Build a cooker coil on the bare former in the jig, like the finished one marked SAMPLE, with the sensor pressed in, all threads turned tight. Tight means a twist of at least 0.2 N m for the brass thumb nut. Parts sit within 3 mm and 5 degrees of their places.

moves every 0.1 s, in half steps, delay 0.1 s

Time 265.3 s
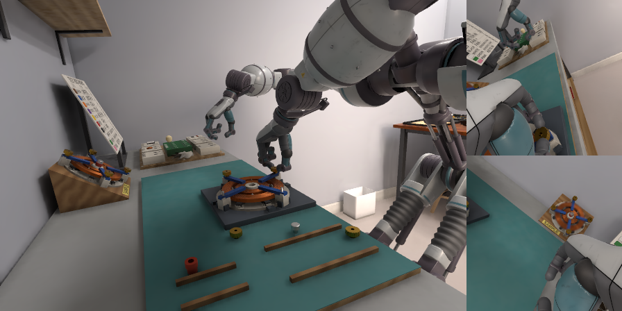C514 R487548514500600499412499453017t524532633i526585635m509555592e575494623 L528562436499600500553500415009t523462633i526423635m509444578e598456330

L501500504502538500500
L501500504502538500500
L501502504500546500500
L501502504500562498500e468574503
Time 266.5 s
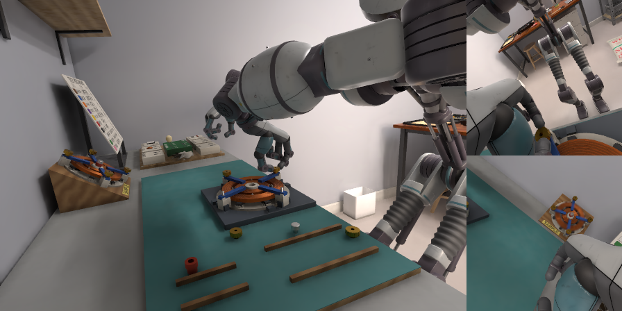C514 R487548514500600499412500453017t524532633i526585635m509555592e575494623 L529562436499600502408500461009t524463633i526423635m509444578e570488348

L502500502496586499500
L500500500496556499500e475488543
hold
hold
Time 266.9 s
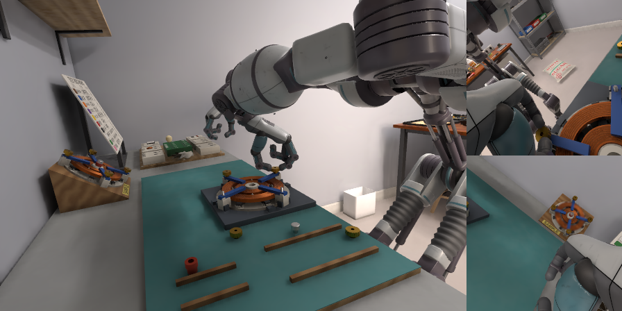C514 R487548514500600499412499453017t524532633i526585635m509555592e575493622 L529562437500600502401500513009t526462633i526423636m509444578e565486357

R500502500 L500500500500498500500
hold
R500498500
hold
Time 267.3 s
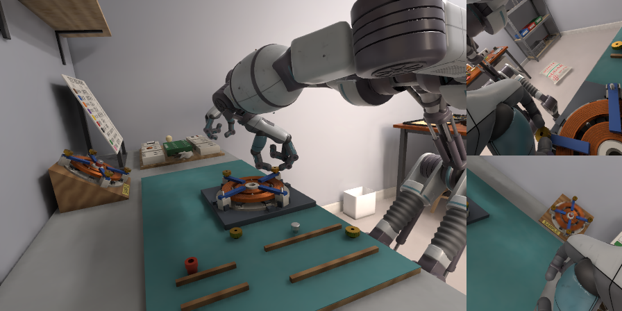C514 R487548514500600499412500453017t524532633i526585635m509555592e575493623 L529562437500600502401500512009t526462633i526423636m509444578e565486356

L500500500
L500500500500504500500t500485493i503514492
L502502498498512500500
L502504498496522501500
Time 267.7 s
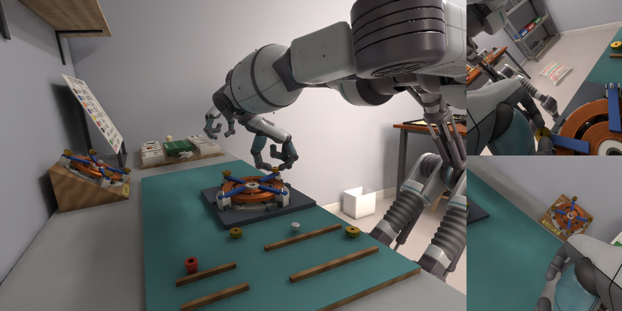C514 R487548514500600499412499453017t524532633i526585635m509555592e575493623 L529562437500600501401500516009t526462633i526423635m509444578e565486357

L502504498496534499500e488474526
L502504498498540498500e489456532
L502504498500544500500
L502504498500542500500e493482519
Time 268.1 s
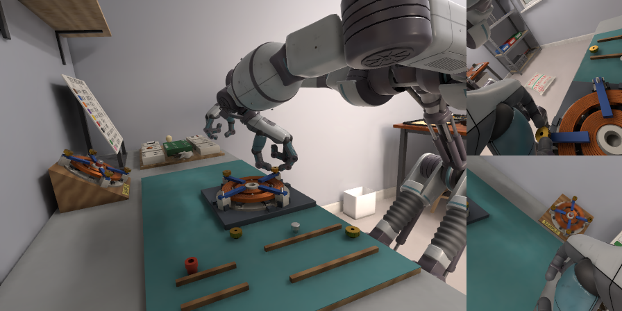C514 R487548514500600499412499453017t524532633i526585635m509555592e575494623 L530562437500600500409500541009t528462633i526423635m509444578e563480362

L502504498500534500500
L500504498498522500500
L500504498500512500500
Lt497485494
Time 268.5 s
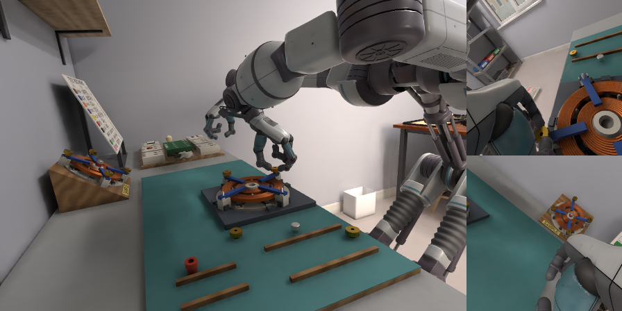C514 R487548514500600499412499453017t524532633i526585635m509555592e575494623 L530562436500600500417500556009t529462633i526423635m509444578e562479364

hold
hold
L500502498498494500500t498491497i502509496
L500500498498484500500t499498499i500502499
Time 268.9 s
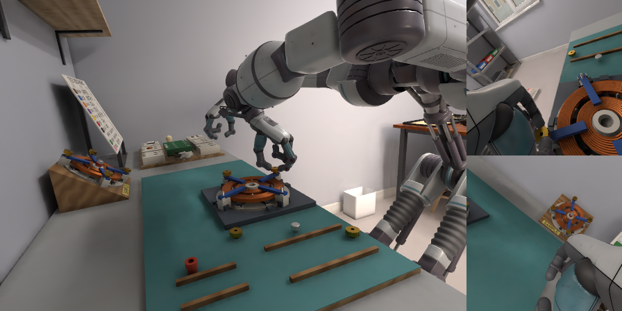C514 R487548514500600499412499453017t524532633i526585635m509555592e575494623 L530562436500600500416500555009t528462633i526423635m509444578e562479364

L500500498500464500500t500501500i500499500e506506487
L498502500502442500500e511508478
L498502500502416500500t501501500i500499500e518512461
L498500500500398500500t501501500i500499500e529512444
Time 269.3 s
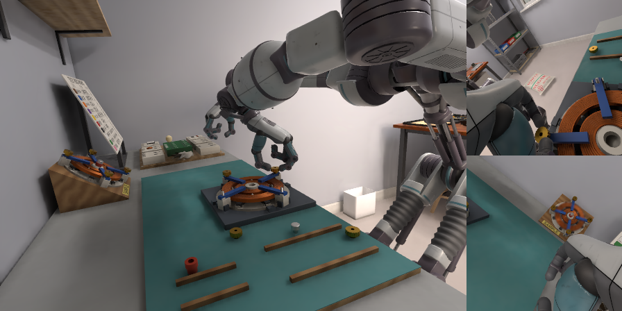C514 R487548514500600499412499453017t524532633i526585635m509555592e575493623 L529562436500600499402500518011t528464633i526421635m509444578e564480359

L498500500502388500500t501502500i500498500e543510428
L498500500502390500500t500502500e552506422
L500498498504408499500t500502500
Re502498500 L500496498504434499500t498500500i499499500m500501504e542498446
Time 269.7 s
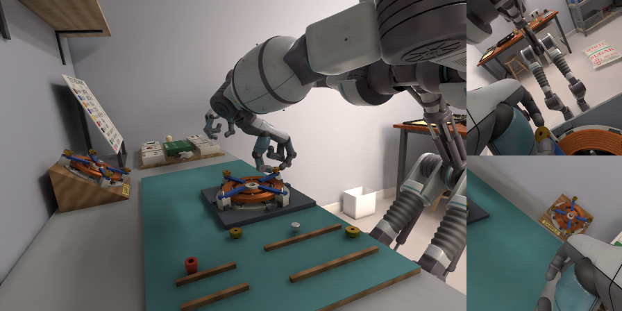C514 R487548514500600499412499453017t524532633i526585635m509555592e575493623 L529562436500600498416499447014t529466633i526419635m509444578e573481346

L500498500504464499500t497499500m500502509
L498498502502486502500t497499500m500502509
Lt497499500m500501509
hold
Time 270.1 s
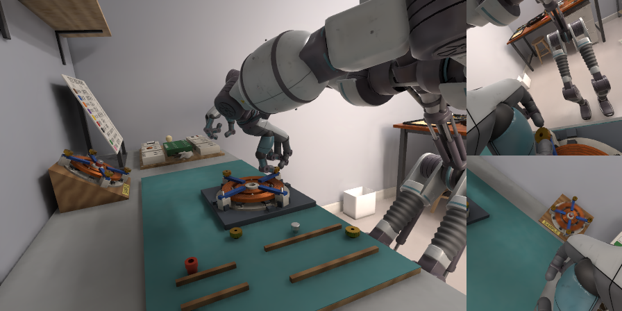C514 R487548514500600499412500453017t524532633i526585635m509555592e575493623 L529562436500600500425500433013t525466633i526419635m509446588e576481342

hold
hold
hold
L500500498
hold
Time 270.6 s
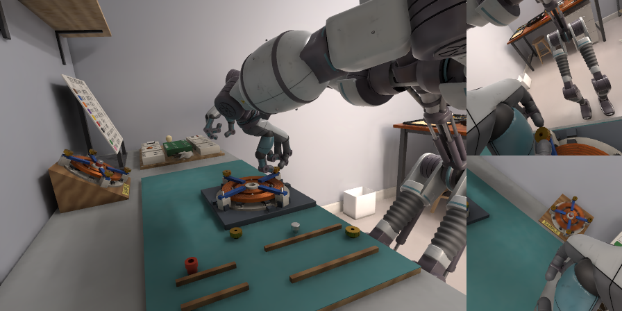C514 R487548514500600499412500453017t524532633i526585635m509555592e575493623 L529562436500600500425500433013t524465633i526419635m509446591e577481342

hold
hold
Lt500497500i501504500m500499502
Lt500496500i501505500
Lt500496500i501505500
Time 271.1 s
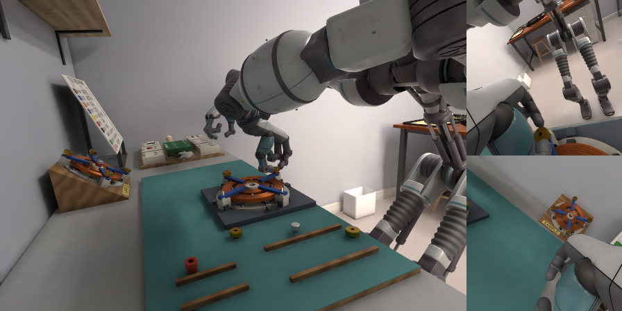C514 R487548514500600499412500453017t524532633i526585635m509555592e575493623 L529562436500600500425500433010t524464633i526421636m509446593e577481341

Lt500499499i500502499
Lt501493497i501508496m500500497
L500502500500502498500t501487494i502513493m500501496
L500502500500510498500t502486494i503514493
L500500500500522500500t501485494i503515493m500500496
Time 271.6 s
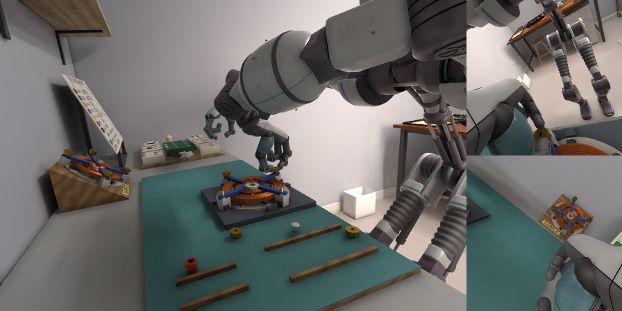C514 R487548514500600499412500453017t524532633i526585635m509555592e575493623 L529562436501600500424500436008t525462633i526422635m509446590e576481342

L502500500500536500500m500500496e480498526
L502502500500548500500i503516492m500500496
L502502502500554500500m500500496
L502502500500554500500e470500539
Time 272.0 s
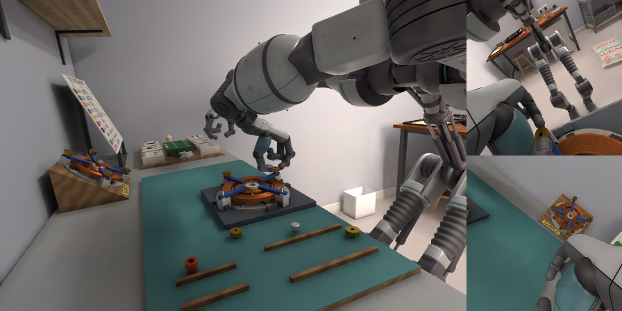C514 R487548514500600499412500453017t524532633i526585635m509555592e575493623 L529562436500600501408500462008t527462633i527423636m509446585e571482348

L502502500498554500500t498485493m500500496
L500502502498552500500e474496539
L500502502498544498500m500500497
L500502502498532498500e486494525
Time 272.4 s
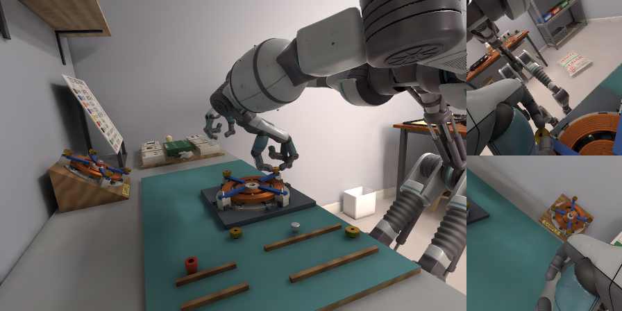C514 R487548514500600499412500453017t524532633i526585635m509555592e575493622 L529562436500600500400500496008t529462633i527423636m509446581e567482355

L500502502500518500500m500499498
L500502502500508500500
hold
hold
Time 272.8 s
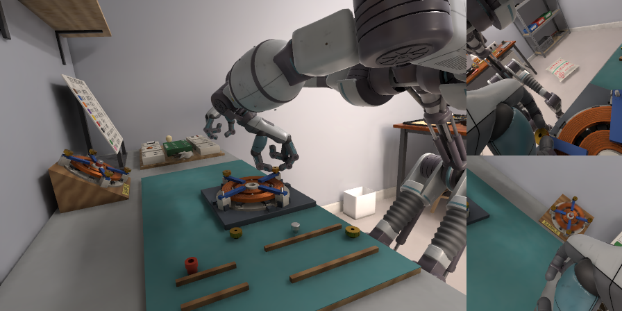C514 R487548514500600499412500453017t524532633i526585635m509555592e575493622 L529562436500600500400500504008t529462633i527423636m509445579e566481357

L501502504500508500500
L501502504500518500500
L501502504500530500500e489494520
L501502504500538500500t494485493m500499500
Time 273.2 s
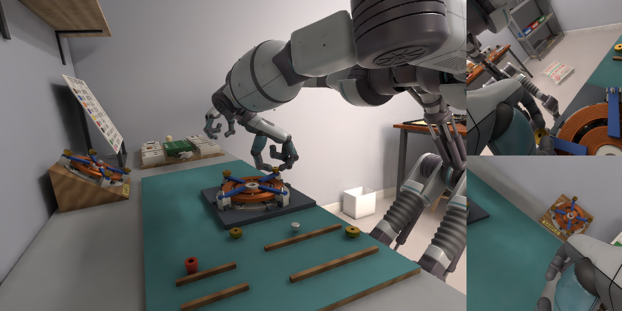C514 R487548514500600499412500453017t524532633i526585635m509555592e575493623 L529562435500600500401500515007t529462633i527423635m509445579e565481358

L501502506500542500500
L503502506498542500500e488492524
L503502506498536500500
L503502508500526500500t496486493
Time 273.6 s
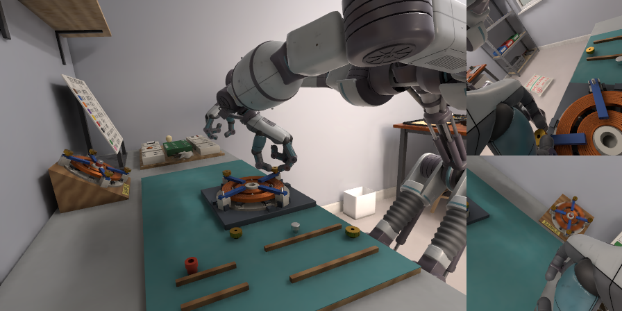C514 R487548514500600499412500453017t524532633i526585635m509555592e575493622 L529562435500600500409500541006t530460633i528424635m509444579e563479362

L504502510500514500500
hold
hold
L500500502500500500500
hold
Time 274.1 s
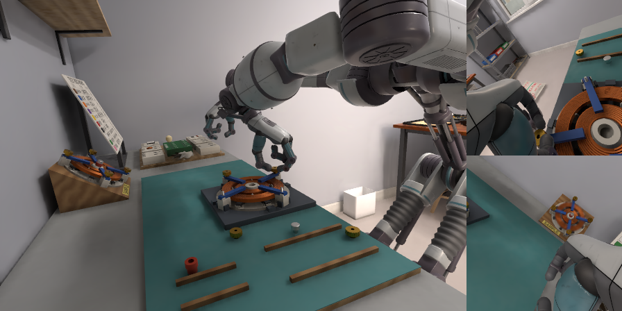C514 R487548514500600499412500453017t524532633i526585635m509555592e575493623 L529562435500600500412500547005t531460633i528424635m509444579e563480362

hold
hold
L500500500
hold
Lt498485493i502516492
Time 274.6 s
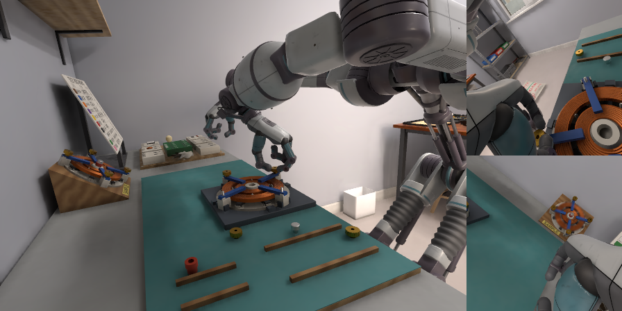C514 R487548514500600499412500453017t524532633i526585635m509555592e575493623 L529562434501600500412500547005t529460633i527425635m509444579e563480362

hold
L500500500
hold
hold
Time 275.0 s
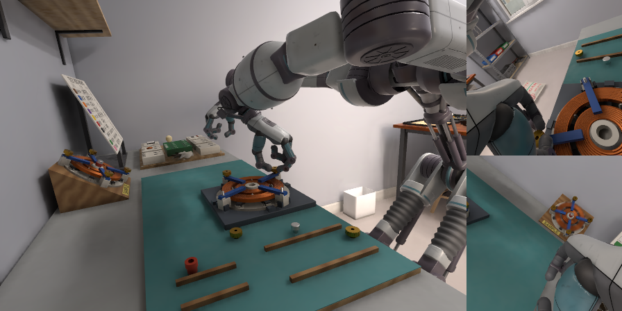C514 R487548514500600499412500453017t524532633i526585635m509555592e575493623 L529562434500600500412500547004t529459633i527425635m509444579e563480362

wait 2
L503502508500494500500t499492496i502509496
L507502515500486500500t500499500i500501500
L507502515500468500500t500501500i500499500
L505502515500446500500e507510483
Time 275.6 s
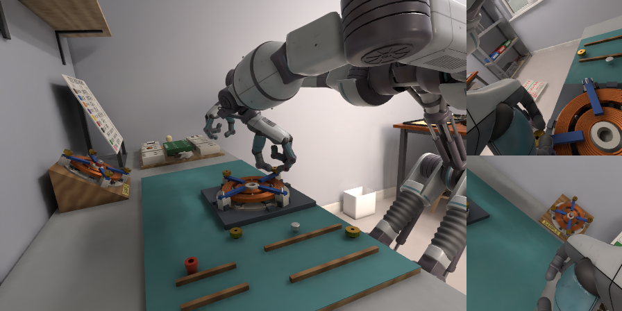C514 R487548514500600499412500453017t524532633i526585635m509555592e575493622 L529562435500600500408500540005t530460633i527425636m509444579e563481361

L502502510500422500500t498501500i499499500e518508464
L501500506500406500500t498501500e530508448
L500500502502398500500t498504500i500497499e540506435
L498500500502398500500t496504500i500495499m500501506
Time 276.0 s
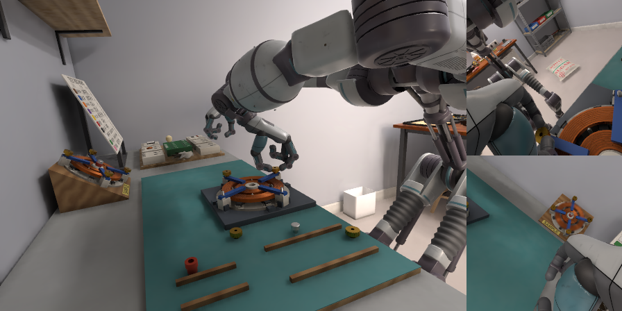C514 R487548514500600499412499453017t524532633i526585635m509555592e575493623 L529562437500600499401500484010t530463634i526422636m509444579e569482352

L498500498502416500500t494503500i499495499m500502509e548504433
L500500498502438500500t494502499i500498500m500502509
L500500498502466500500t497500499m500500507
Lt500499500i500501500m500500505e512500486
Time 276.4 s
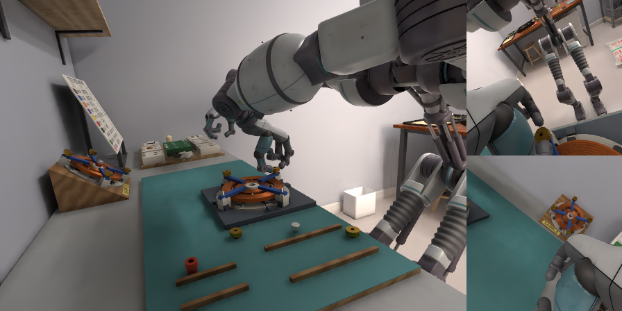C514 R487548514500600499412499453017t524532633i526585635m509555592e575493623 L529562436501600499424500435015t524467633i526417635m509446588e576482342

hold
L500500500502500502500m500500502
Lt500499500
hold
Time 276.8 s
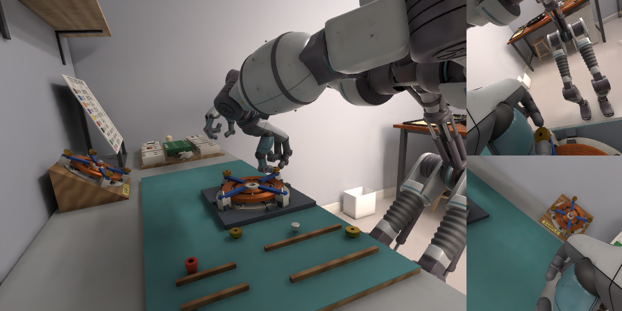C514 R487548514500600499412500453017t524532633i526585635m509555592e575493623 L529562436500600500426500433014t524466633i526418635m509446592e577482341

Lt500499500i500502500
L498500500t500496500i500505500
hold
Lt500499500i501505500
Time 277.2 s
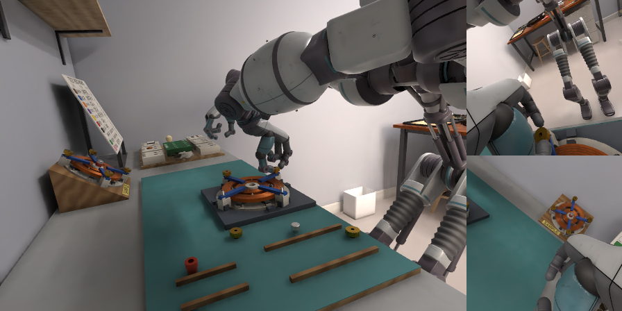C514 R487548514500600499412500453017t524532633i526585635m509555592e575493623 L529562436500600500426500433010t524464634i526421635m509446592e577482341

Lt500499499i500502499
Lt501492496i502508496m500500497
Lt501486494i502513493m500501496
Lt502486494i503513493
Lt502485494i503515493m500500496
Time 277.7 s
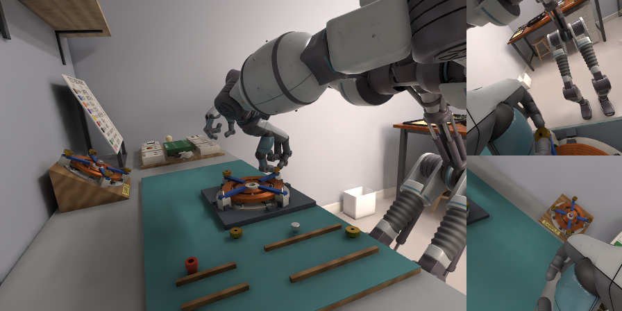C514 R487548514500600499412500453017t524532633i526585635m509555592e575493623 L529562436500600500426500433008t524463633i526423635m509446589e577482341

Lm500500496
Lt501486494i502513494m500500496
Lt501485494i502515493m500500496
L500500498500502500500m500500496
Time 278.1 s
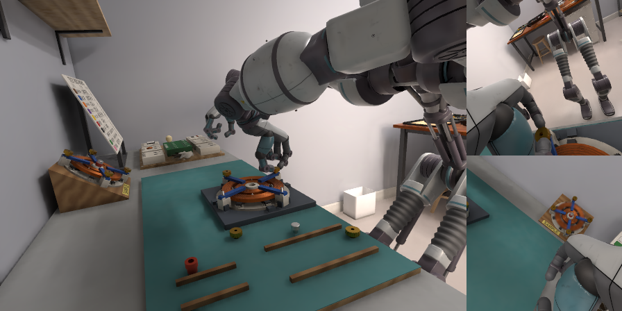C514 R487548514500600499412499453017t524532633i526585635m509555592e575493623 L529562436500600500426500433008t525463633i527423635m509446584e577482341

L500500500500512500500m500500496
L500502500500522500500t501485493m500499497e485502517
L500502500500536498500
L502502500500548498500e470498537
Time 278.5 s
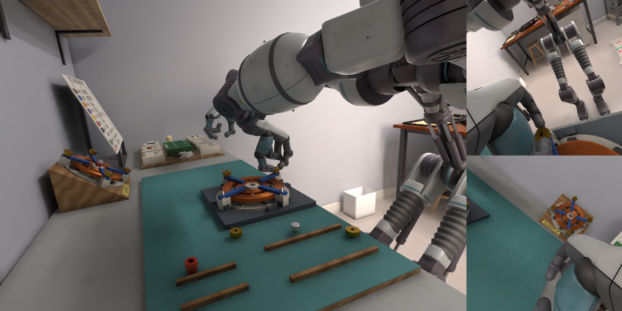C514 R487548514500600499412500453017t524532633i526585635m509555592e575493623 L529562436500600500417500445008t526462633i527423636m509445580e574483344

L502502500500554500500m500499499
L502502500500554500500
L502502500498554500500e470496541
L500502502498552500500
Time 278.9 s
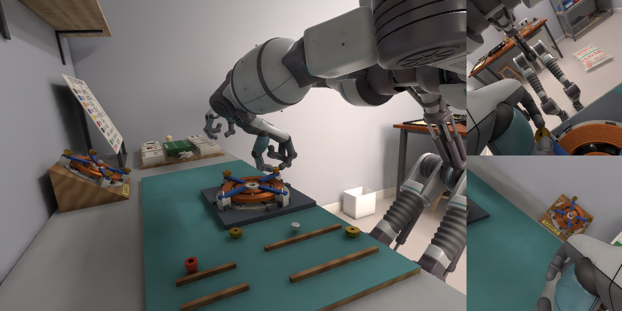C514 R487548514500600499412500453017t524532633i526585635m509555592e575493622 L529562436500600501402500480008t528462633i527423636m509444579e569482352

L501502504498544500500
L500502502498532498500
L500502502498518500500
L500502502500508500500
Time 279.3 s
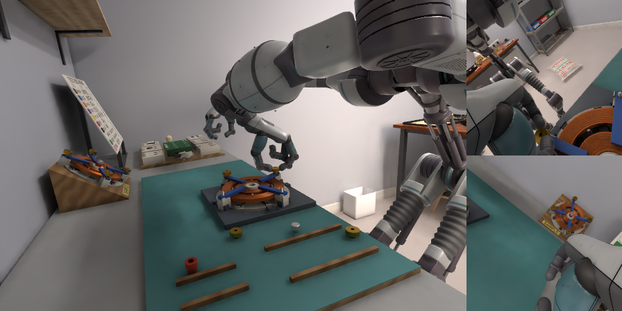C514 R487548514500600499412500453017t524532633i526585635m509555592e575493623 L529562436500600500400500502008t530462633i526423636m509444579e566482356

Lt494486493i503515491
hold
L501502504498502500500
L501502504500510500500t493485493i503517491e494492511
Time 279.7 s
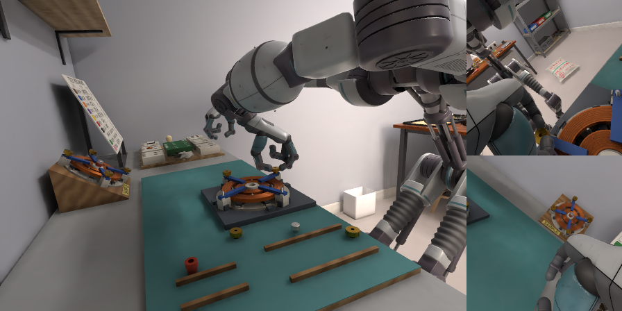C514 R487548514500600499412500453017t524532633i526585635m509555592e575493623 L529562436500600500400500504008t530462633i526423636m509444579e566483356

L501502504500520500500
L501502504500526500500
L501502506500524500500
L501502506500516500500
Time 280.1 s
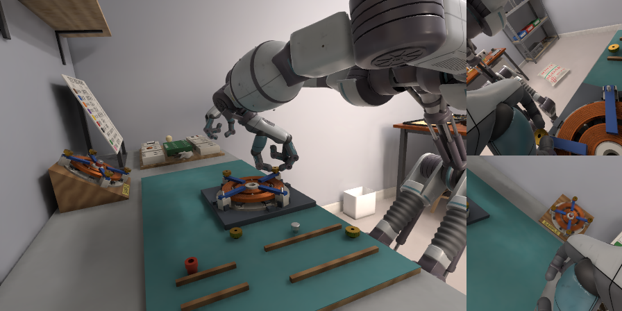C514 R487548514500600499412500453017t524532633i526585635m509555592e575493622 L529562435500600500402500518007t530461633i526423635m509444579e565482358

hold
hold
L500500502500500500500
hold
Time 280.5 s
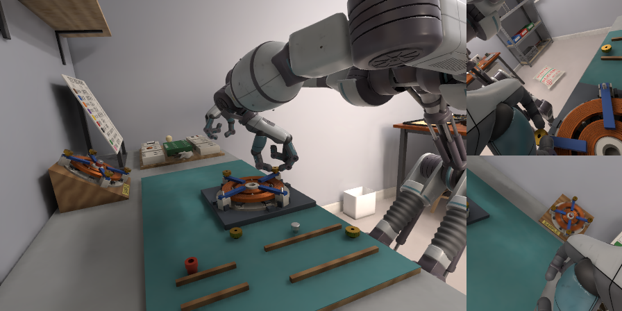C514 R487548514500600499412500453017t524532633i526585635m509555592e575493623 L529562435500600500402500520007t529461633i526423635m509444579e565482358

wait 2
L500500500500500500500
hold
Lt493485492i503517490
hold
